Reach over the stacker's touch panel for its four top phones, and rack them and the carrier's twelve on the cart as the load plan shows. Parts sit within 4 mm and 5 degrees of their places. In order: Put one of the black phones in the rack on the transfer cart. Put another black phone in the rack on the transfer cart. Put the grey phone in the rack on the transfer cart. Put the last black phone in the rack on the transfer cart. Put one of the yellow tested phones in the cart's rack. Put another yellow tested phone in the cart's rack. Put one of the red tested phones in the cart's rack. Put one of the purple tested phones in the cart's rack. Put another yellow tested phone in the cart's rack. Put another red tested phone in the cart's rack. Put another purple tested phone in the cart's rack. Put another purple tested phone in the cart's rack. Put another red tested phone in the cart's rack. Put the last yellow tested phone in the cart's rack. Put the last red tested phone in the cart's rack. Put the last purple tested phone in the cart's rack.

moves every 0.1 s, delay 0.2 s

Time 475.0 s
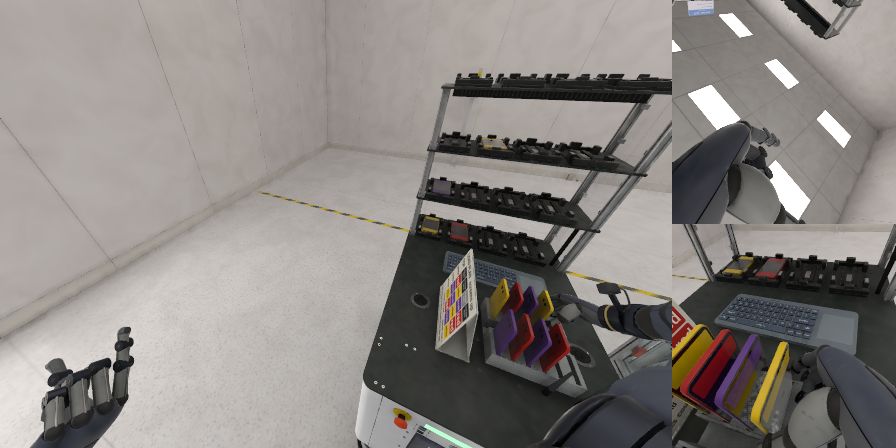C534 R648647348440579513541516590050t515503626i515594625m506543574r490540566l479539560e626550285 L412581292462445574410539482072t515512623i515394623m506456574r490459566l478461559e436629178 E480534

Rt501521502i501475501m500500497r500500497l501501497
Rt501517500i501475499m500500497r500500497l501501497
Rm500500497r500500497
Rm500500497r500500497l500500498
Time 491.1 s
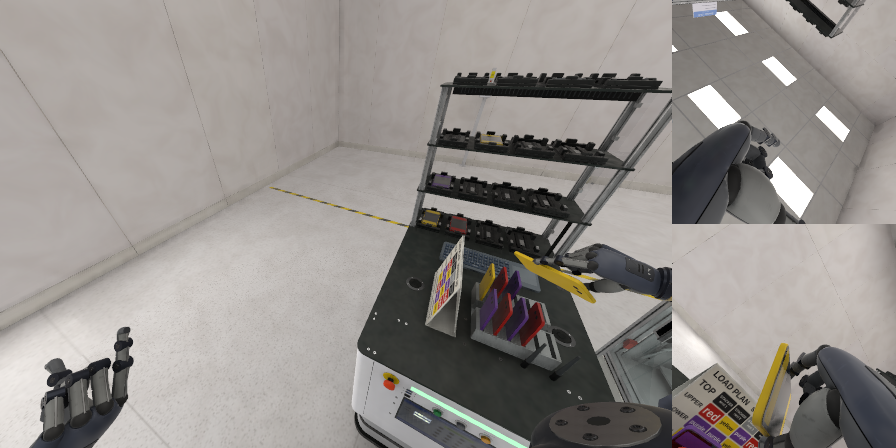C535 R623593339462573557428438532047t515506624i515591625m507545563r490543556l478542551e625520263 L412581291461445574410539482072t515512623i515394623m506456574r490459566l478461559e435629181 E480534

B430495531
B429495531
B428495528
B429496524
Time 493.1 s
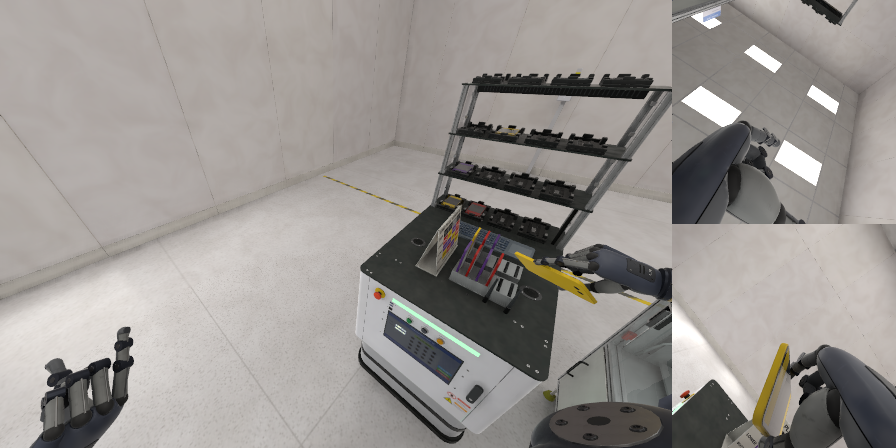C534 R623593339462573558429438532047t515506624i515591625m507545563r490543556l478542551e625520261 L412580292462445574410539482072t515512623i515394623m506456574r490459566l478461559e436629178 E480534

Rt501526498 B554501527
B560502526
B565502527
B568503527
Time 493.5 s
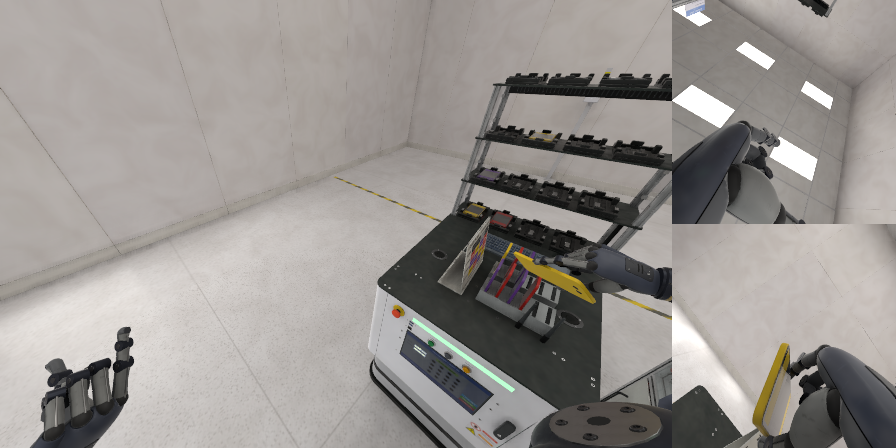C534 R622593339462573557429438532047t515506624i515591625m507545563r490543556l478542551e626520259 L412581292462445574410539482072t515512623i515394623m506456574r490459566l478461559e437629176 E480534

B570503527
R499499500 B570503525
L499500499 B569503523
B567503522
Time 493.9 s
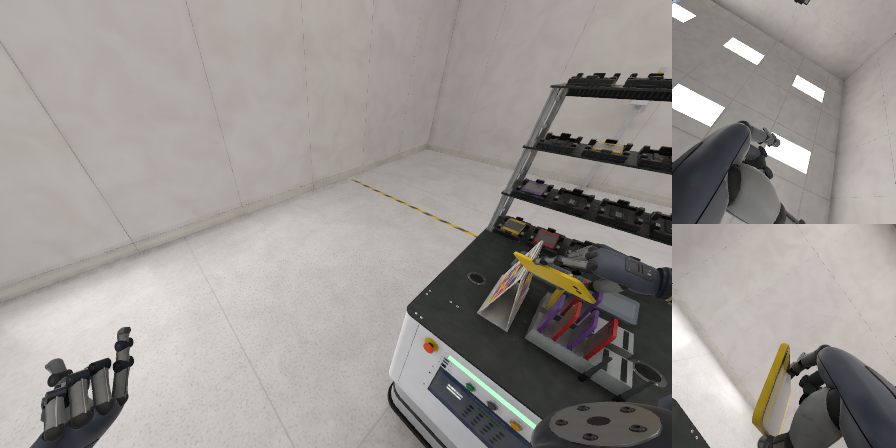C534 R622594339462573557429438532047t515506625i515591625m507545563r490543556l478542551e626520257 L412581292462445574410539482072t515512623i515394623m506456574r490459566l478461559e437629175 E480534

B563503519
R501499498 B557503515
L500499499 B550503512
B543502509
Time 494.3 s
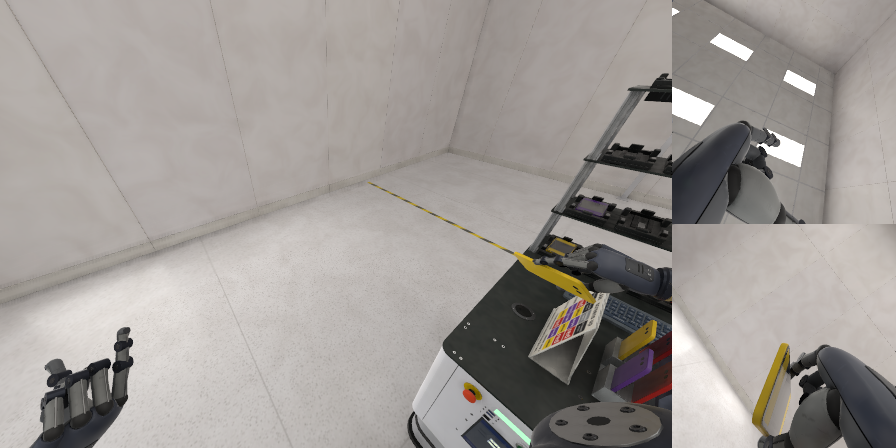C535 R622594339462573557428438532047t515506625i515591625m507545563r490543556l478542551e626520258 L412581291462445574410539482072t515512623i515394623m506456574r490459566l478461559e437629175 E480534

B534502506
B525502504
B515502501
hold
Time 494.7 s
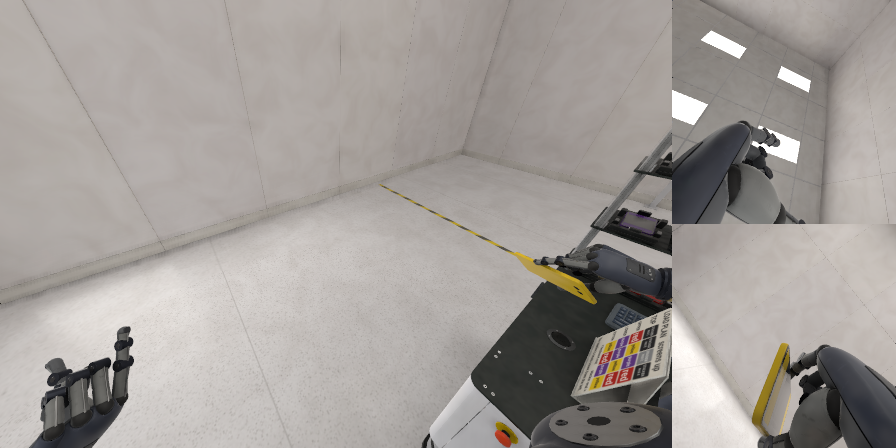C535 R623594338462573557428438532047t515506625i515591625m507545563r490543556l478542551e626520260 L412581291462445574410539482072t515512623i515394623m506456574r490459566l478461559e436629176 E480534

hold
hold
hold
hold
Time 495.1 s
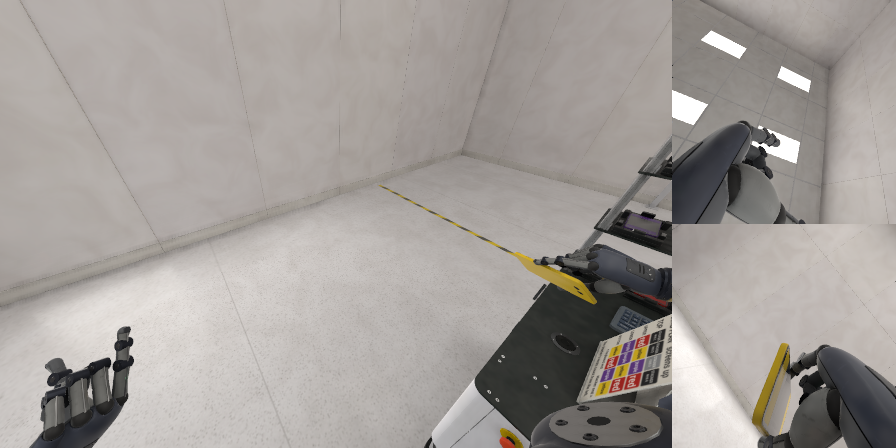C534 R623594339462573557429438532047t515506625i515591625m507545563r490543556l478542551e625520262 L412581292462445574410539482072t515512623i515394623m506456574r490459566l478461559e436629178 E480534

hold
hold
hold
hold
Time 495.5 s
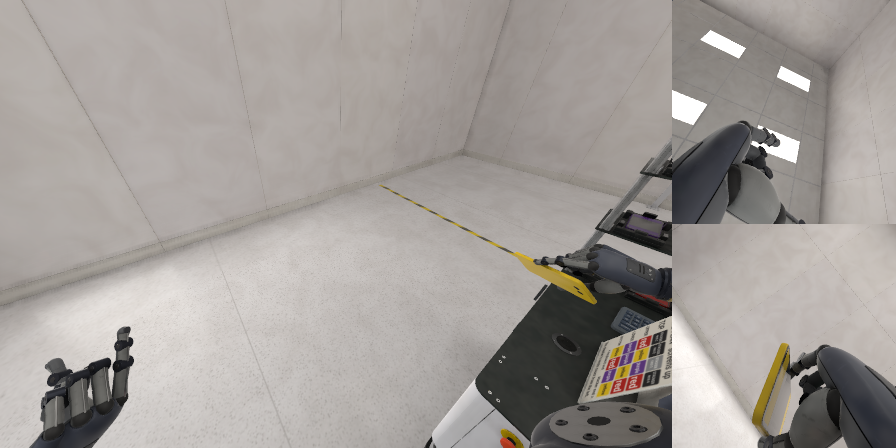C534 R623593339462573557428438532047t515506625i515591625m507545563r490543556l478542551e625520262 L412581291461445574410539482072t515512623i515394623m506456574r490459566l478461559e436629178 E480534

hold
B500500500
hold
B502500498
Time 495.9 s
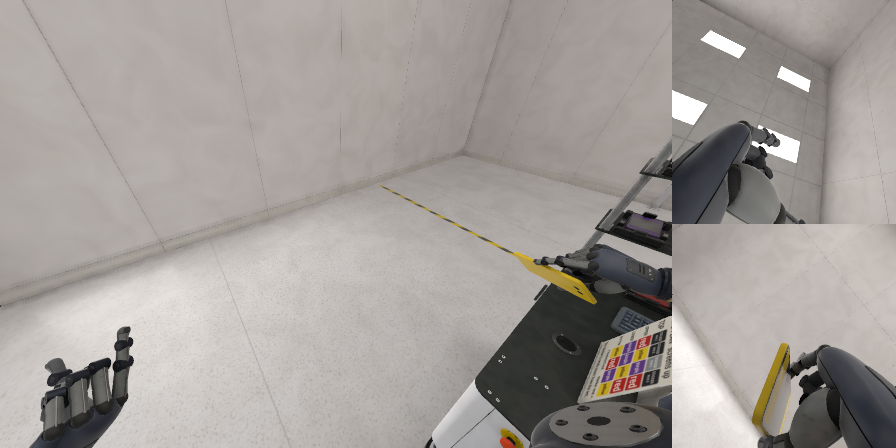C534 R623593339462573557429438532047t515506625i515591625m507545563r490543556l478542551e625520262 L412581292462445574410539482072t515512623i515394623m506456574r490459566l478461559e436629178 E480534

B506500495
Rt500526498 B510500491
B514500486
B518500481
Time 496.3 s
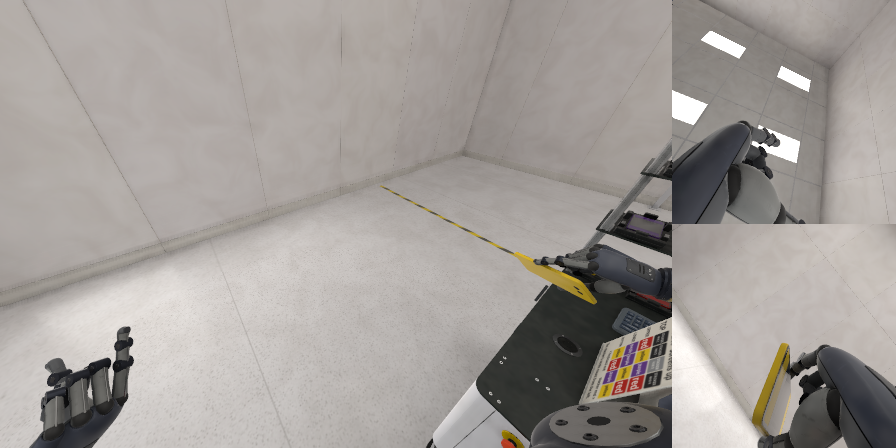C534 R623593339462573557429438532047t515506625i515591625m507545563r490543556l478542551e625521262 L412581292462445574410539482072t515512623i515394623m506456574r490459566l478461559e436629178 E480534

B522499477
B526499472
L500500501 B530499469
R500500500 B534498466
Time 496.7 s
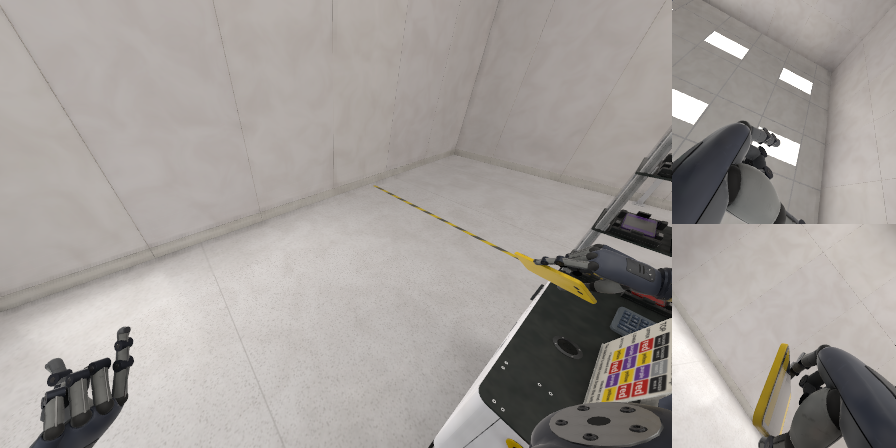C534 R623593339462573557429438532047t514506625i515591625m507545563r490543556l478542551e625520262 L412581292462445574410539482072t515512623i515394623m506456574r490459566l478461559e437629176 E480534

B538498462
B542497461
B545497460
B548497458
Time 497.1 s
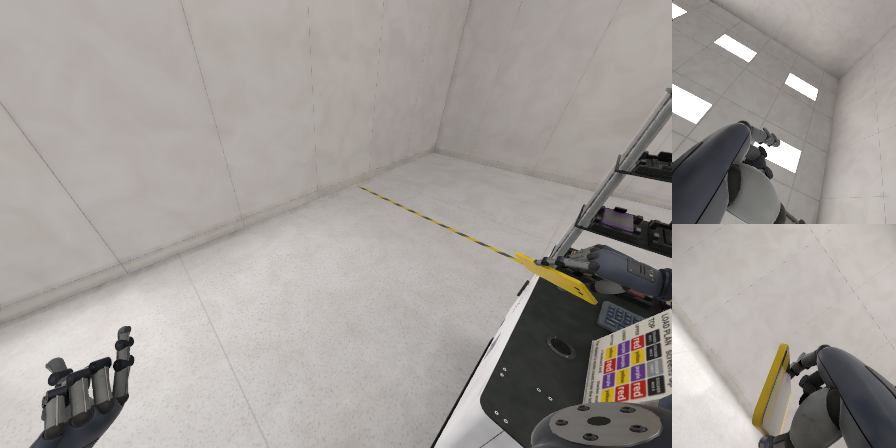C534 R623593339462573557429438532047t514506625i515591625m507545563r490543556l478542551e625520262 L412581292462445574410539482072t515512623i515394623m506456574r490459566l478461559e437629175 E480534

B552497457
R500499500 B555496455
B558496454
B560496454
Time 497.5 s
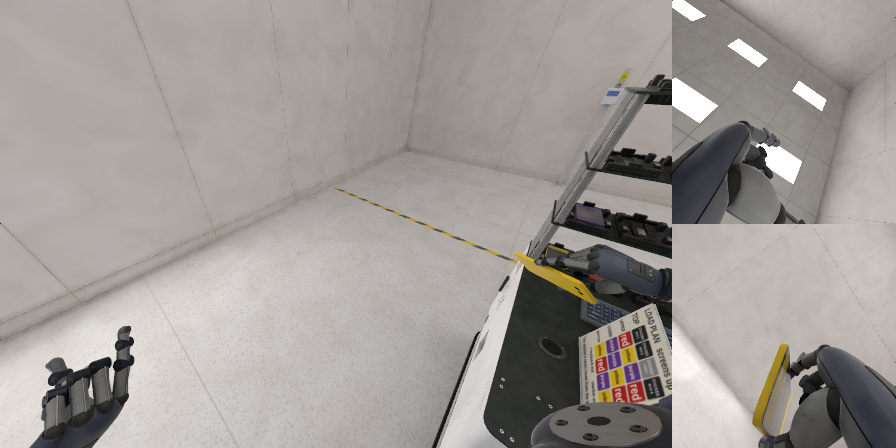C534 R623593339462573557429438532047t514506625i515591625m507545563r490543556l478542551e625521262 L412581292462445574410539482072t515512623i515394623m506456574r490459566l478461559e437629175 E480534

B563496453
B565496451
B567495450
B569495449
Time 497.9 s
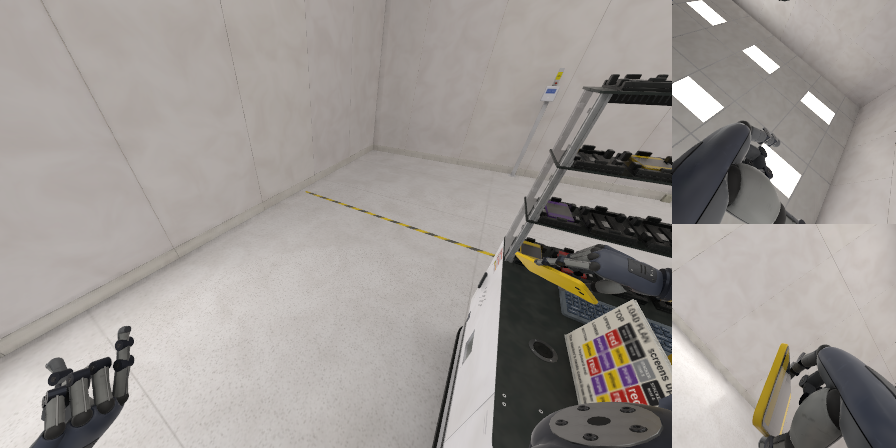C534 R623593339462573557429438532047t514506625i515591625m507545563r490543556l478542551e625520261 L412581292462445574410539482072t515512623i515394623m506456574r490459566l478461559e438629174 E480534

R501500500 B571495449
B573496448
B574495446
B575495444
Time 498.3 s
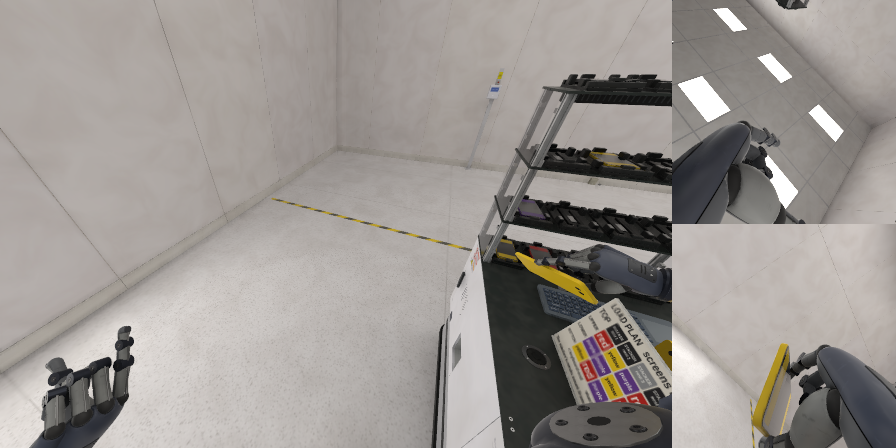C534 R623593338462573557428438532047t514506625i515591625m507545563r490543556l478542551e625520261 L412581292462445574410539482072t515512623i515394623m506456574r490459566l478461559e438629173 E480534

B575495444
B576495444
L501500500 B577495443
B577495443
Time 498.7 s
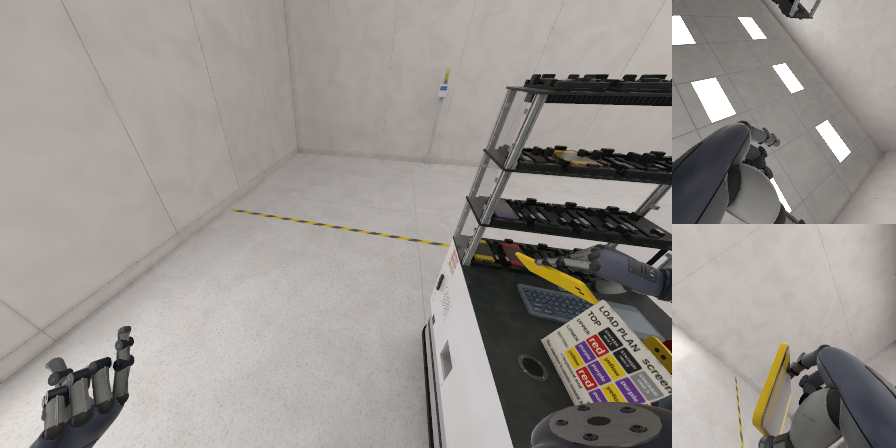C534 R623593338462573557428438532047t514506625i515591625m507545563r490543556l478542551e625520261 L412581292462445574410539482072t515512623i515394623m506456574r490459566l478461559e438629173 E480534

B577495444
B576496444
B576496445
B575496444
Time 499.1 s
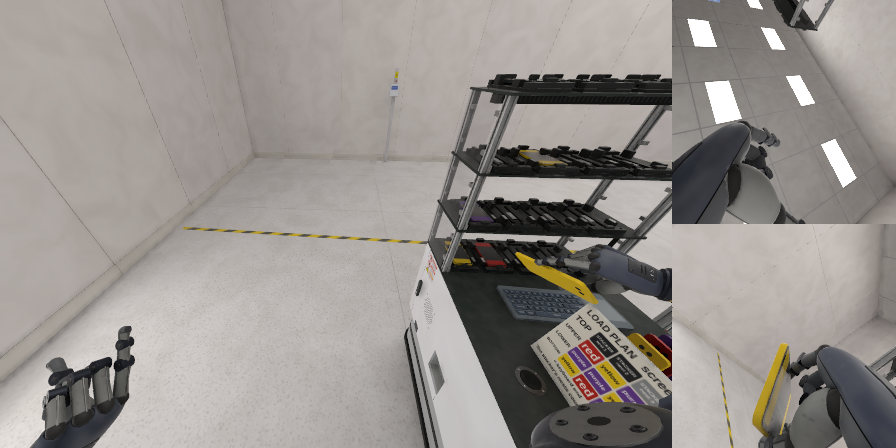C534 R623593338462573557428438532047t514506625i515591625m507545563r490543556l478542551e626520261 L412581292462445574410539482072t515512623i515394623m506456574r490459566l478461559e438629173 E480534

B575496445
B573496447
B572496447
B570496448
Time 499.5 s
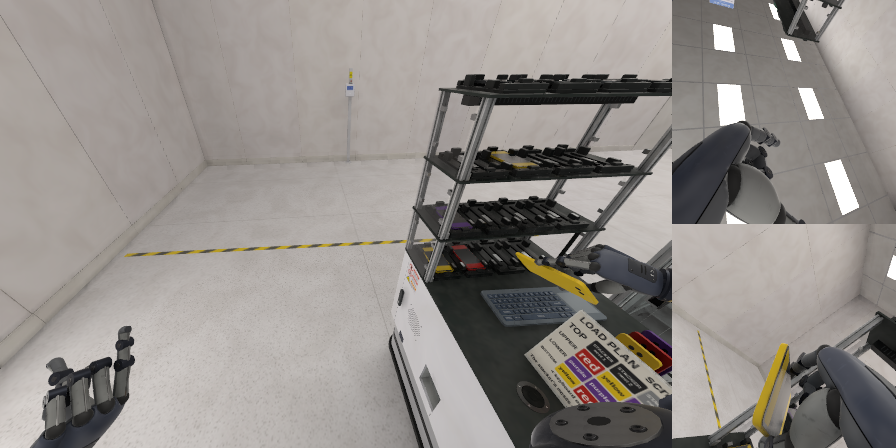C534 R623593338462573557428438532047t514506625i515591625m507545563r490543556l478542551e625520261 L412581292462445574410539482072t515512623i515394623m506456574r490459566l478461559e438629173 E480534

B569497450
Rt502526498 B567497452
B565497453
B562497454
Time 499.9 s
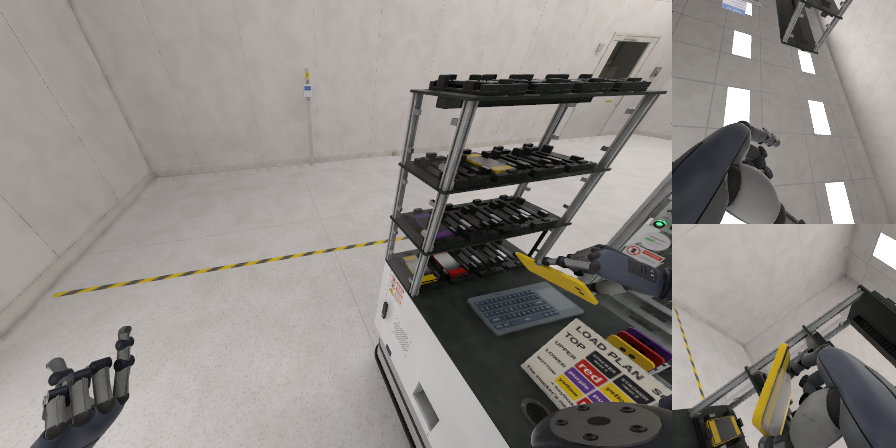C534 R623593338462573557429438532047t514506625i515591625m507545563r490543556l478542551e625520261 L412581292462445574410539482072t515512623i515394623m506456574r490459566l478461559e438629174 E480534

B559498457
B557498459
B554498460
B551498462
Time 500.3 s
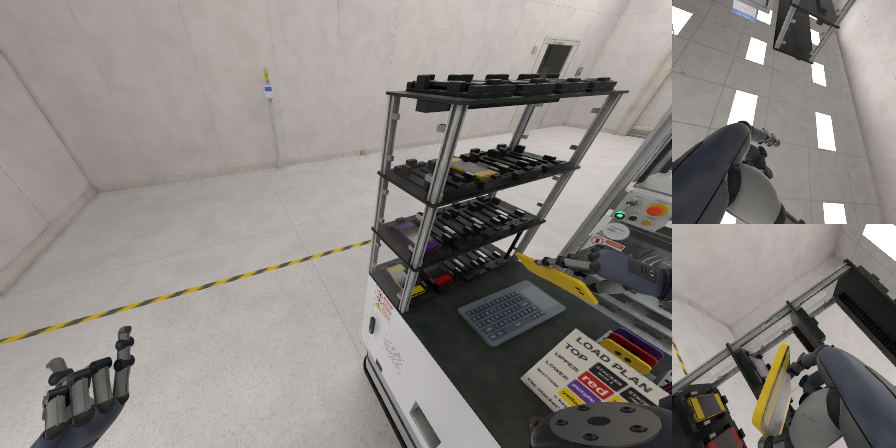C534 R623593338462573557429438532047t515506625i515591625m507545563r490543556l478542551e625520261 L412581292462445574410539482072t515512623i515394623m506456574r490459566l478461559e438629174 E480534

B548499465
B545499468
B541499469
B537499472
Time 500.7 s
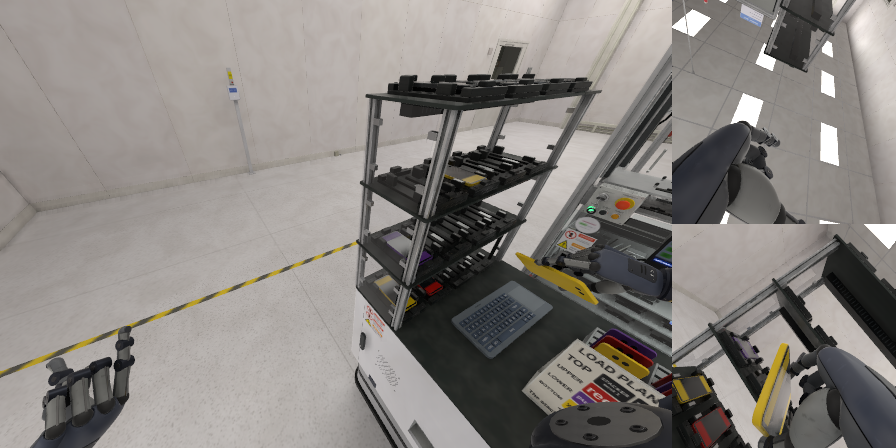C534 R623593338462573557429438532047t515506625i515591625m507545563r490543556l478542551e625520261 L412581292462445574410539482072t515512623i515394623m506456574r490459566l478461559e437629175 E480534

R500499499 B533499475
B530500478
B526500481
B522500483
